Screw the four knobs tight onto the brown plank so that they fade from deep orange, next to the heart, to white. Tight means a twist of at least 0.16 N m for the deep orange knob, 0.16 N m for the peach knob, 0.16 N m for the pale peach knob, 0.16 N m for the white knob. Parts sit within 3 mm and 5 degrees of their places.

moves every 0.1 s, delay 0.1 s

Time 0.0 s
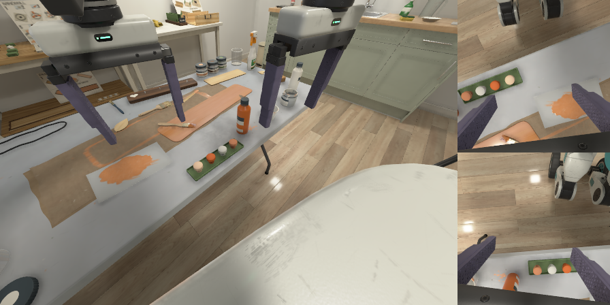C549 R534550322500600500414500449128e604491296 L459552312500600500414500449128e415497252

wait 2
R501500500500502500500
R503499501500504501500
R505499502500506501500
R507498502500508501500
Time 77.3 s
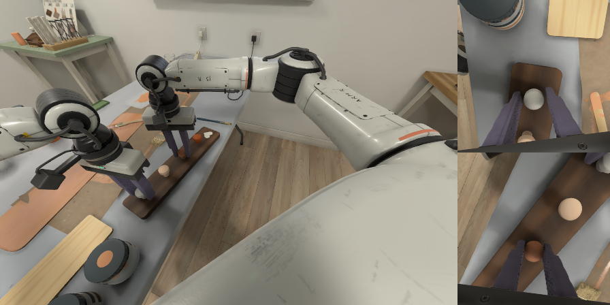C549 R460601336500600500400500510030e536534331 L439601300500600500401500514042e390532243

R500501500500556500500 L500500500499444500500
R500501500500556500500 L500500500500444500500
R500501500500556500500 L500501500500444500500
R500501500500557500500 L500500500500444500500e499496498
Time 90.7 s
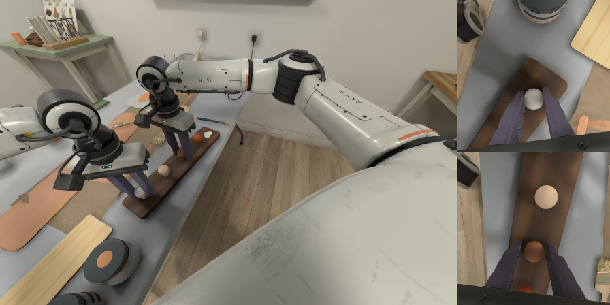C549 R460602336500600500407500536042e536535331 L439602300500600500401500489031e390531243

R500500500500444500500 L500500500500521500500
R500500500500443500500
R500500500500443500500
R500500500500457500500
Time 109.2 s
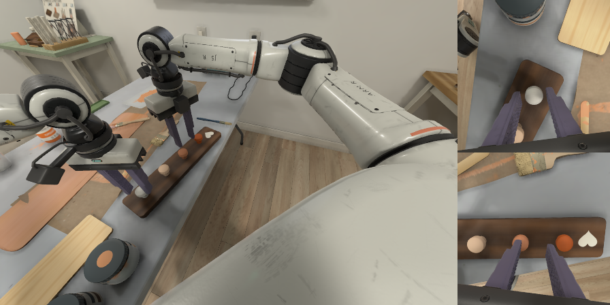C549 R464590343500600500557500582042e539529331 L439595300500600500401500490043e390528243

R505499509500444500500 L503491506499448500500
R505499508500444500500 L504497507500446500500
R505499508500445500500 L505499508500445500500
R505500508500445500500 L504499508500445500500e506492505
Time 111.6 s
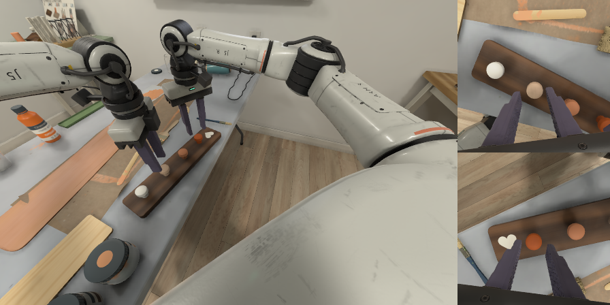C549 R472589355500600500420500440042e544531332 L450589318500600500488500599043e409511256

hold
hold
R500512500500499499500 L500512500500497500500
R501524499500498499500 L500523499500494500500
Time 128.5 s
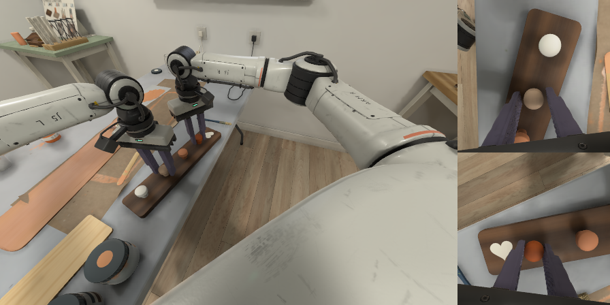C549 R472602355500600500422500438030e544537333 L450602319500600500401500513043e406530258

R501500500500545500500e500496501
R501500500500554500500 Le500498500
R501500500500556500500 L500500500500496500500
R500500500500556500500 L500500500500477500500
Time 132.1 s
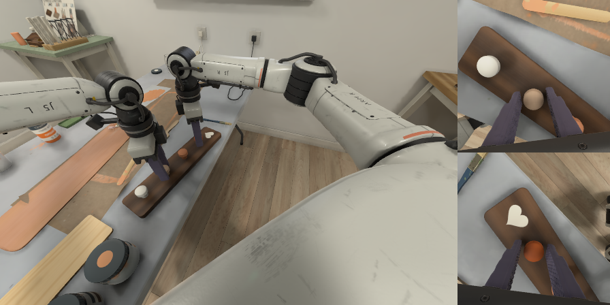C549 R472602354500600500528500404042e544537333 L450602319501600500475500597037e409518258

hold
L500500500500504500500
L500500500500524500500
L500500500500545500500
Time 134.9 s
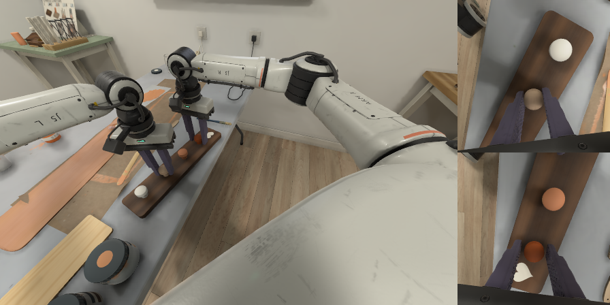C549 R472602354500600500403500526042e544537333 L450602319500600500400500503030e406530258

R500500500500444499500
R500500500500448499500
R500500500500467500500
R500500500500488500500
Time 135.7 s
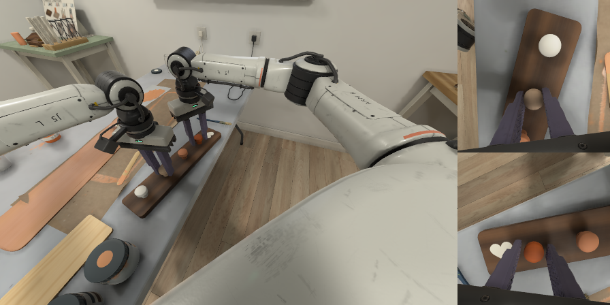C549 R472602354500600500422500438042e544537333 L450602319500600500401500514030e406530258

R500500500500500500460 L500500500500500500500
R500500500500500500460
hold
hold
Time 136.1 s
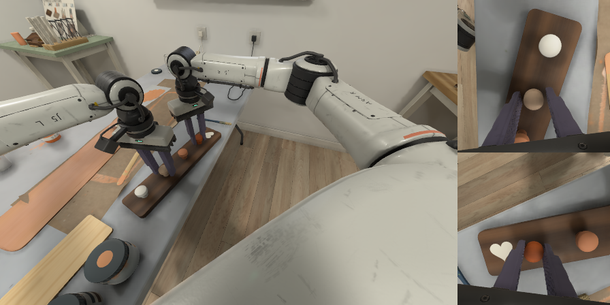C549 R472602354500600500422500438030e544536333 L450602319500600500401500513042e406530258

R500500500500504500500
R500500500500524500500
R499500500500545500500
R499501500500554500500
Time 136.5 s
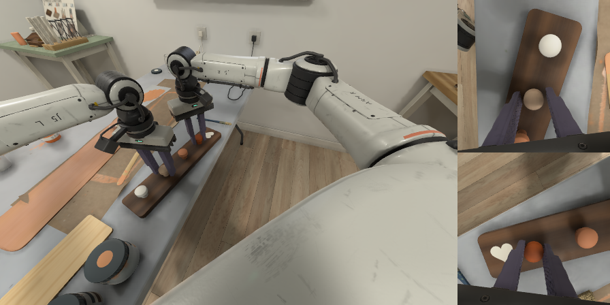C549 R472602354500600500413500451030e544536333 L450602319500600500401500513042e406530258

R500501500500556500500e501498500 L500500500500496500500
R500501500500556500500 L500500500500477500500
R500501500500556500500 L500500500500456500500
R500501500500556500500 L500500500500446500500
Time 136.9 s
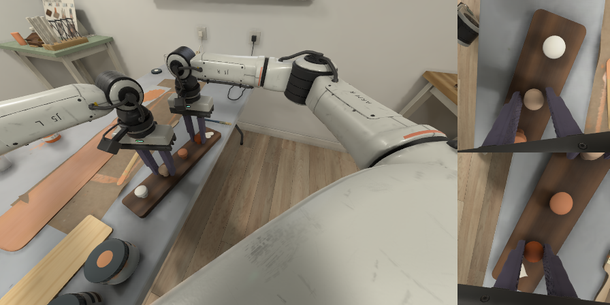C549 R472602354500600500405500531030e544536333 L450602319500600500400500498042e406530258

R500501500500556500500 L500500500500444500500e501493500
R500501500500557500500 L500500500500443500500
R500501500500557500500 L500499501500443500500
R500501500500556500500 L500500500500444500500
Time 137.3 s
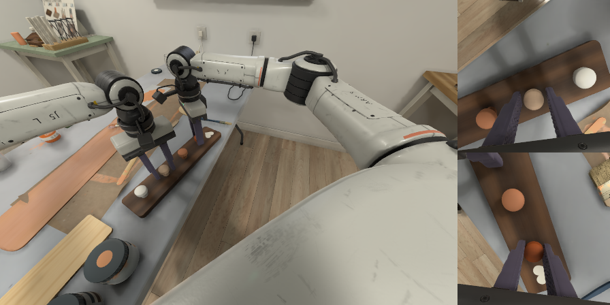C549 R472602354500600500461500592030e544536333 L450602319500600500434500425042e406528258

R500501500500556500500 L500500500500444500500
R500501500500556500500 L500500500500444500500
R500501500500556500500 L500500500500444500500
R500501500500556500500 L500500500500444500500
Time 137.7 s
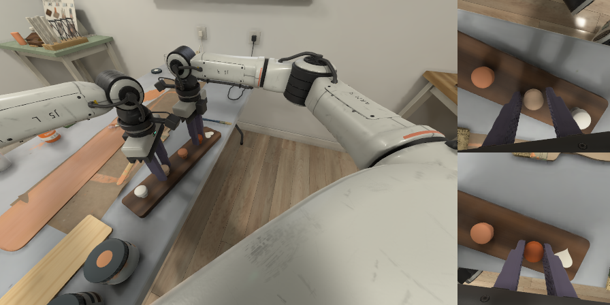C549 R472602355500600500543500590030e544537333 L450602319500600500513500401042e406527258

R500501500500556500500 L500500500500444500500
R500501500500557500500e502497500 L500500500500444500500
R500501500500557500500 L500500500500444500500
R500501500500556500500 L500500501500444500500
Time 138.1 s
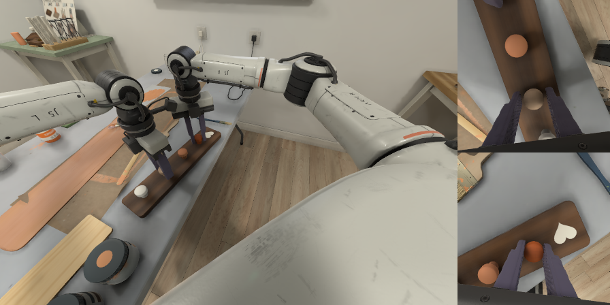C549 R472602355500600500596500527030e544537333 L450602319500600500583500444042e407525258

R500501500500556500500 L500500501500444500500e501492499
R500501500500556500500 L500500500500444500500
R500501499500556500500 L500499500500444500500
R500501499500556500500 L500500500500444500500
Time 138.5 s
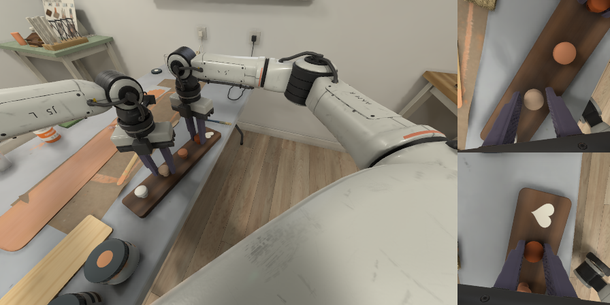C549 R472602355500600500584500446030e544537333 L450602319500600500597500525042e407523258

R500501500500553500500 L500500500500443500500
R500501500500533500500 L500500500500443500500
L500500500500444500500
R500501500500502500500 L500500500500444500500
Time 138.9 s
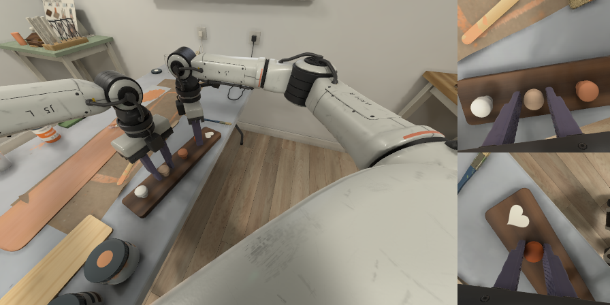C549 R472602355500600500529500404030e544537333 L450602319501600500544500590042e408521258

L500500500499448500500
L501500500499468500500
L500500500500489500500
L499500500500498500500
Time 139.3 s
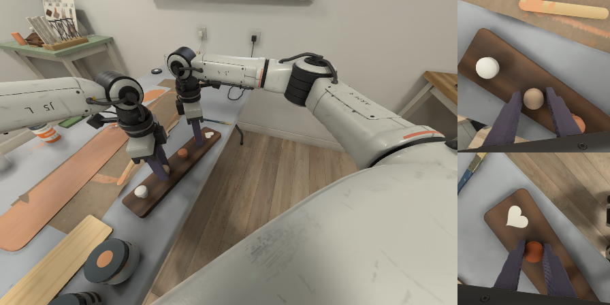C549 R472602355500600500528500404030e544537333 L450602319501600500477500597042e409519258

hold
R500501500500500500512 L500500500500500500460
L500500500500500500460
L500500500500500500460
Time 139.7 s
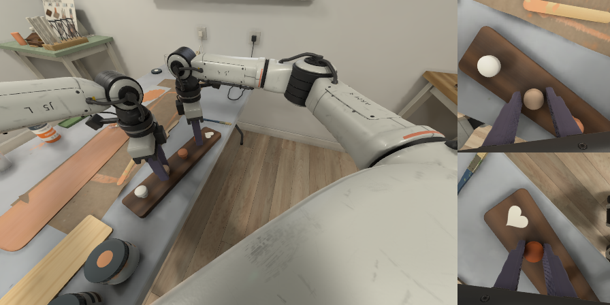C549 R472602355500600500528500404030e544537333 L450602319501600500475500597042e408518258

hold
L500500500500501500460
hold
L500500500500504500500
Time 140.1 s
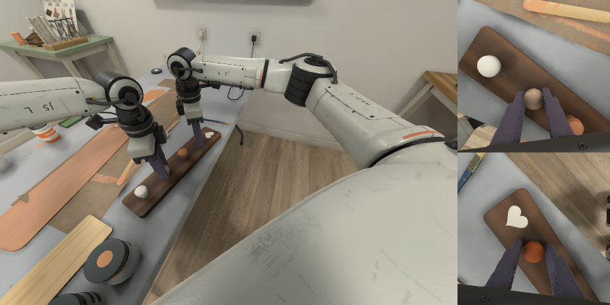C549 R472602354500600500528500404042e544537333 L450602319501600500475500597030e408518258

L500500500500523500500
L500500500500544500500
L500500500500554500500
R500500500500496500500 L500500500500556500500e498504499
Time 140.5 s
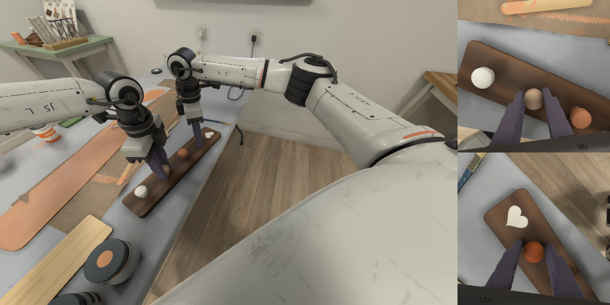C549 R472602354500600500528500404042e544537333 L450602319500600500509500600030e408520258

R500500500500476500500 L500500499501556500500
R500500500500455500500 L500500499501556500500
R500500500500446500500 L500500500500557500500
R500500500500444500500 L499500500500557500500
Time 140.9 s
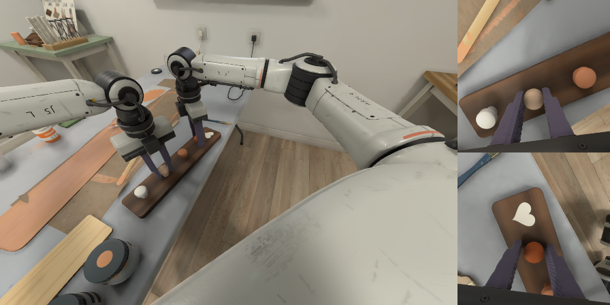C549 R472602354500600500559500419042e544537333 L450602318500600500581500559030e407522257

R500500500500444500500 L499500500500556500500
R500500499500444500500 L499500500500556500500
R500500499500444500500 L500500500500556500500
R500500500500443500500 L499500500500556500500
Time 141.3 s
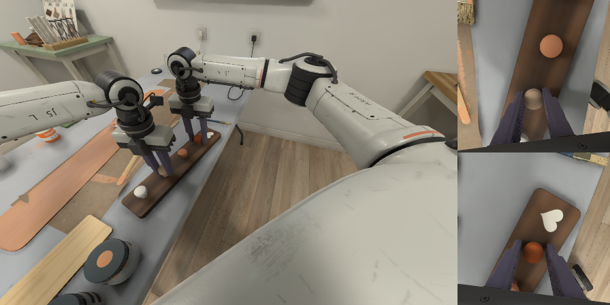C549 R472602354500600500600500490042e544537333 L449602318500600500598500478030e406525258

R500500500500443500500 L499500500500556499500
R500500500500444500500 L500500500500557500500e500500500
R500500500500444500500 L500500501500557500500
R500500500500444500500 L500500501500556500500
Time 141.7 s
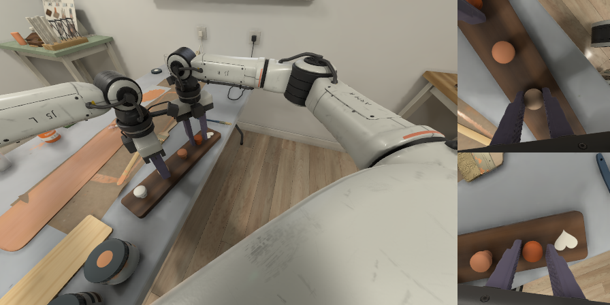C549 R472602354500600500573500569042e544537333 L449602318500600500548500412030e406526257

R499500500500444500500 L500500501500556500500
R500500500500444500500 L500500501500556500500
R500500500500444500500 L500500501500556500500
R500500500500444500500 L500500500500556500500
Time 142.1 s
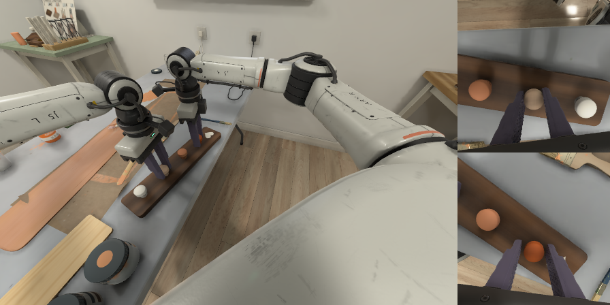C549 R472602354500600500497500600042e544537333 L449602319500600500466500406030e406528258

R500500500500444500500 L501500500500557500500
R500500500500444500500 L501500500500557500500
R500500501500444500500 L501500500500556500500
R500500500500444500500 L501500500500552500500
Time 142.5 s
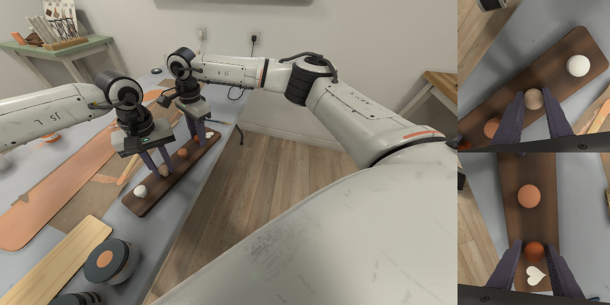C549 R472602354500600500423500564042e544537333 L449602319500600500407500464030e406530258

R500500500500444500500 L501500500500533500500
R500500500500444500500
R500500500500444499500 L501500500500502500500
R500500500500447499500
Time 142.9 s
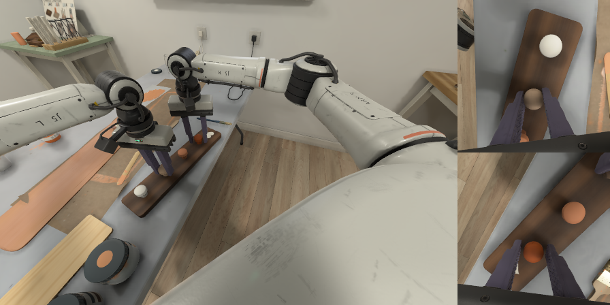C549 R472602354499600500401499484042e544537333 L449602319500600500401500513030e406530258

R500499500500467500500 L500500500
R501500500500489500500
R500500500500498500500
R500500500
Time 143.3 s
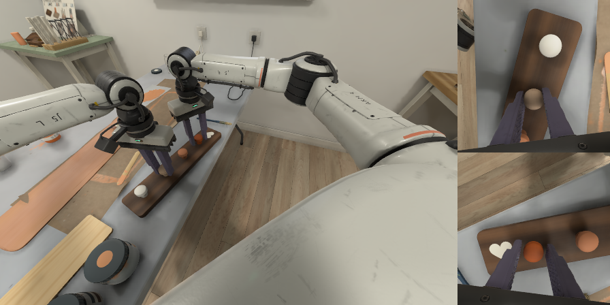C549 R472602354500600500421500438042e544537333 L450602319500600500401500513030e406530258

hold
R500500500500501500460 L500500500500500500512
R500500500500501500460
R500500500500500500460
hold
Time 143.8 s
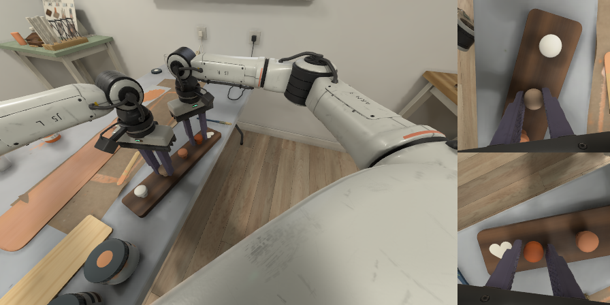C549 R472602354500600500421500438042e544537333 L450602319500600500401500513034e406530258

R500500500500500500469
hold
L500500500500496500500
L500500500500476500500
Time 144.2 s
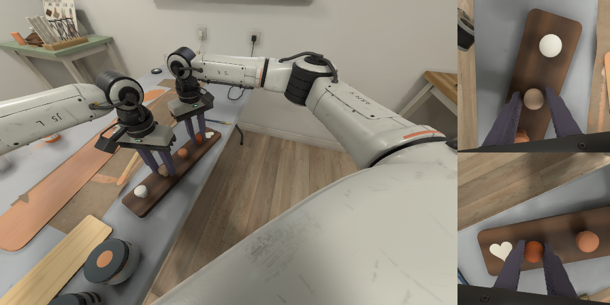C549 R472602354500600500421500438030e544537333 L450602319500600500401500513042e406530258

R500500500500504500500 L500500500500455500500
R500500500500523500500 L500500500500446500500e500493499
R500500500500544500500 L500500500500444500500
R500500500500554500500 L500500500500444500500
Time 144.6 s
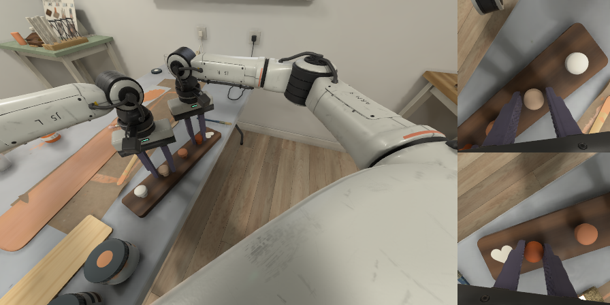C549 R472602354500600500409500459030e544537333 L449602319500600500414500449042e406529258

R500500500500556500500e501497500 L500500500500444500500
R500500500500556500500 L500500500500444500500
R500500500500556500500 L500500500500444500500
R500500500500556500500 L500500500500444499500
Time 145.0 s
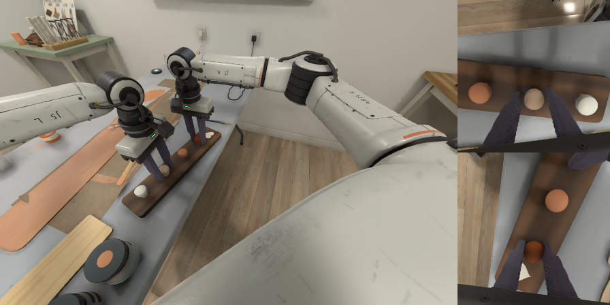C549 R472602354500600500408500540030e544536333 L450602319500600500481500402042e406528258

R500500500500556500500 L500500500500444499500
R500500500500556500500 L499500500500444500500
R500500500500556500500 L500500500500443501500
R500500500501556500500 L500500500500444500500
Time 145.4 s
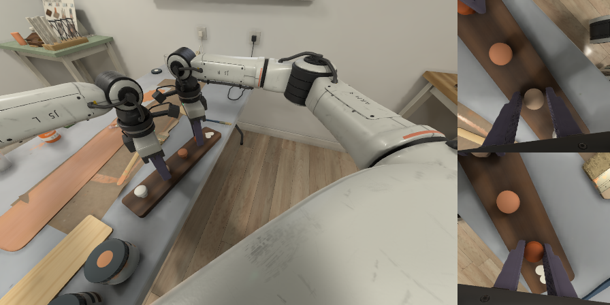C549 R472602354500600500469500595030e544537333 L449602319500600500561500421042e406527258

R500500500501556500500 L500500500500444500500
R500500500500556500500 L500500499500444500500e501491499
R500500500500556500500 L500500499500444500500
R500500500500556500500 L500499500500444500500
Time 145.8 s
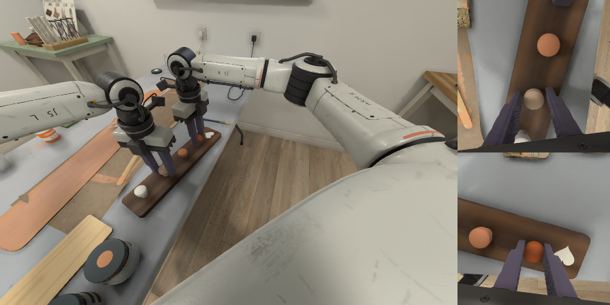C549 R472602354500600500551500586030e544537333 L449602319500600500600500494042e407524258

R500500500500556500500 L500500500500444500500
R500500500500556500500 L500500500500444500500
R500500500500556500500 L500500500500444500500
R500500500500556500500e501498500 L500500500500444500500
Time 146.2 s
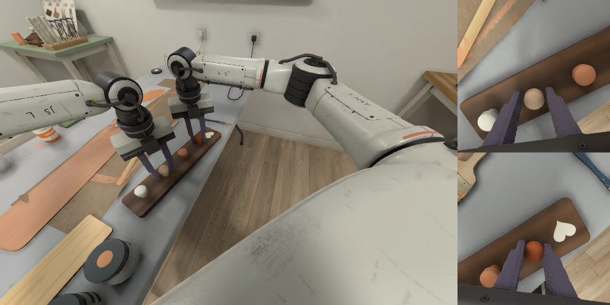C549 R472602354500600500598500519030e544538333 L449602319500600500571500571042e407522257

R500500500500552500500 L501500500500444500500
R500500500500532500500 L501500500499443500500
R500500500500512500500 L500500500499447500500
L499500500500468500500
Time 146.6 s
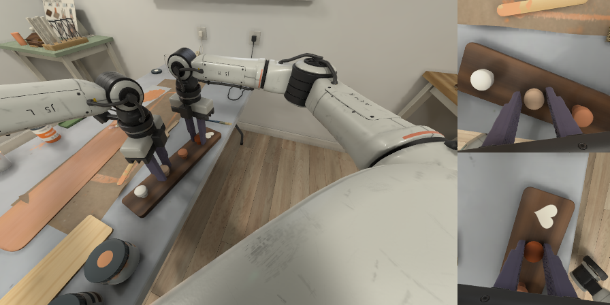C549 R472603354500600500592500460030e544537333 L450602319500600500494500600042e408520258

L499500499500489500500
hold
hold
L500500501500500500460
L500500501500500500460
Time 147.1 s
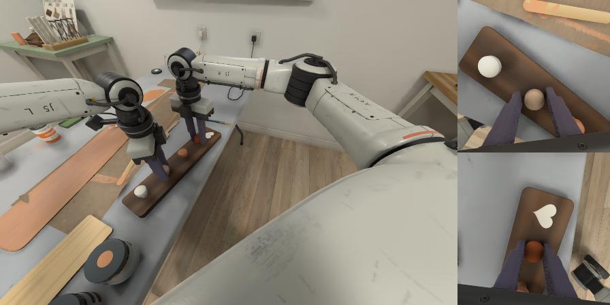C549 R472603354500600500591500459030e544537333 L449602318500600500475500597042e408519257

L501500500500500500460
hold
L500500500500500500462
hold
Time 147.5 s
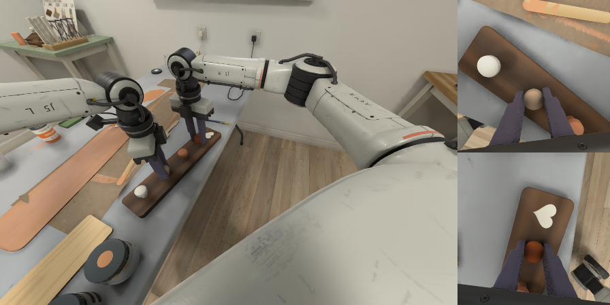C549 R472603354500600500591500459030e544537333 L450602319500600500475500597031e408519258

R500500500500502500500 L500500500500504500500
R500500500500513500500 L500500500500524500500
R500500500500524500500 L500500500500545500500
R500500500500530500500 L500500501500554500500
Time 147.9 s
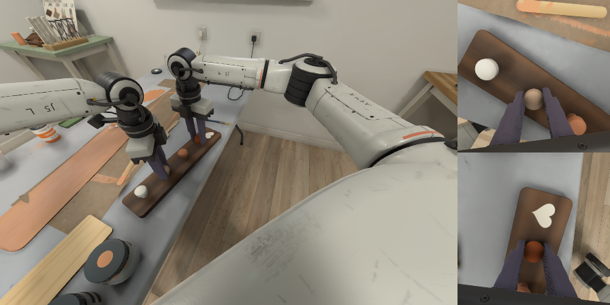C549 R472603354500600500588500452030e544537333 L450602319500600500490500599031e408519258

R500500500500531500500 L500500501500555500500
R500500500500531500500 L500500500501556500500
R500500500500529500500 L501500500501556500500
R499500500500519500500 L501500500500556500500
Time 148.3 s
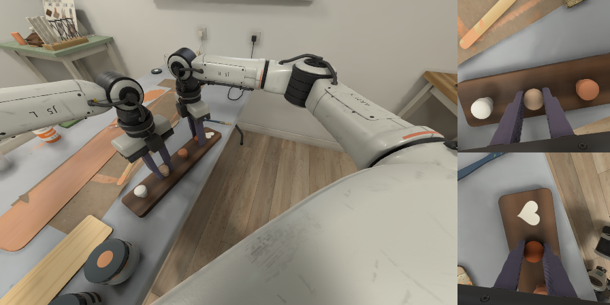C549 R472603354500600500559500419030e544538333 L449602319500600500566500575031e407522258

R499500501 L502500500500556499500
L502500500500556499500
L502500500500556500500
L502500500500556499500e500501500
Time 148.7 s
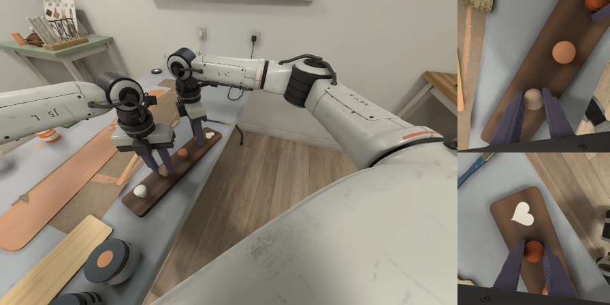C549 R472603354500600500545500411030e544538333 L449602319500600500600500500031e407525258

L502500499500556499500
L502500499500556500500
L501500499500556500500
L501500499500556500500
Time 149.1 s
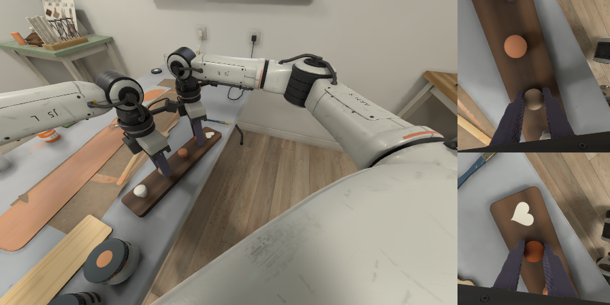C549 R472602354500600500545500411030e544538333 L449602319500600500567500426031e407526258

L501500499500556500500
L501500499500556500500
L501500499500556500500
L501500499500556500500
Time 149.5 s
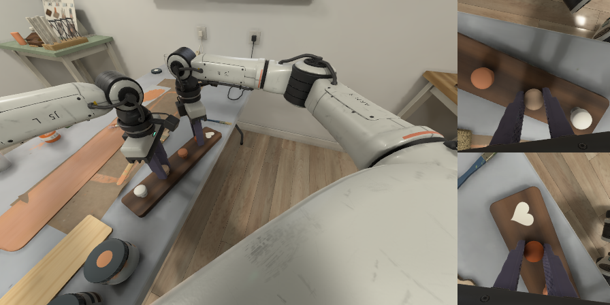C549 R472602354500600500545500411030e544538333 L450602319500600500489500401031e406528258

L501500499500555500500
L501500499500546500500
L501500499500536500500
L501500499500531500500
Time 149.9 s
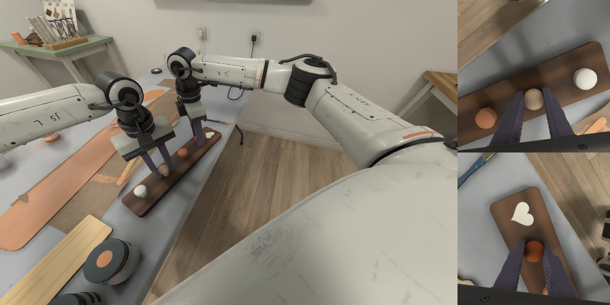C549 R472602354500600500545500411030e544538333 L450602319500600500422500438031e406529258

L501500499500531500500
L500500499500531500500
L500500499500529500500
L501500499500519500500
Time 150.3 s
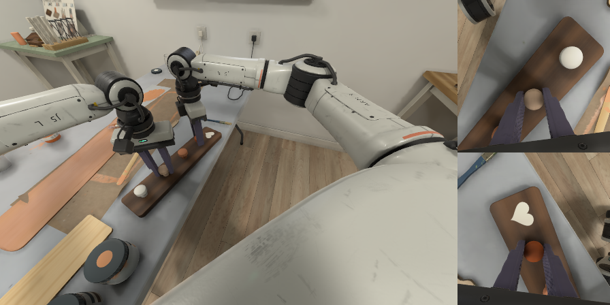C549 R472602354500600500545500411030e544538333 L449602319500600500402500479031e406530258

hold
hold
R499500500500508500500
R499500500500515500500 L501500500500502500500
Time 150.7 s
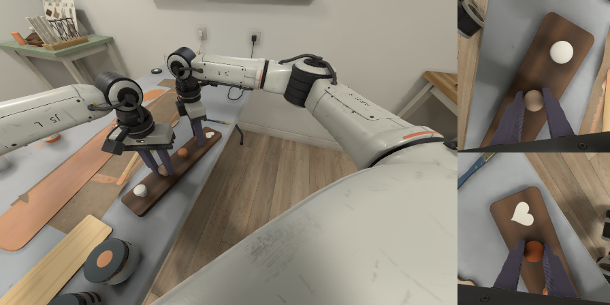C549 R472602354500600500545500410030e544538333 L449602319500600500400500495031e405530258

R500500501500512500500 L501500500500509500500
R500500501 L501500500500514500500
L501500500499511500500
L501500500
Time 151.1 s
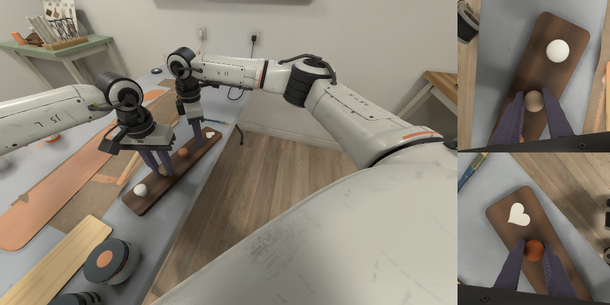C549 R472602355500600500531500405030e544538333 L449602319500600500400500506030e405531258

hold
hold
R499500500500500501512 L501500500500500499512
hold
hold
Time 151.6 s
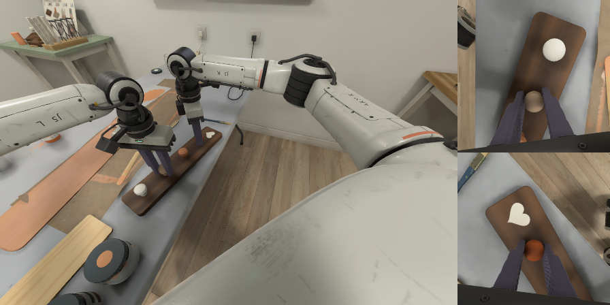C549 R472602355500600500531500405030e544538333 L449602318500600500400500510030e406531258

hold
hold
hold
L500494500
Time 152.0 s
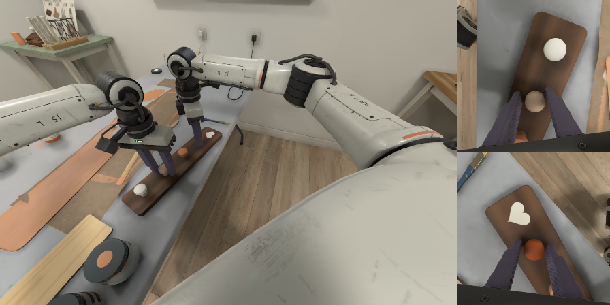C549 R472602354500600500531500405042e544538333 L450602318500600500400500510042e406531258

L500483500
R501494500 L499469497e499480497
R501483500 L498457492
R503469499 L498451486
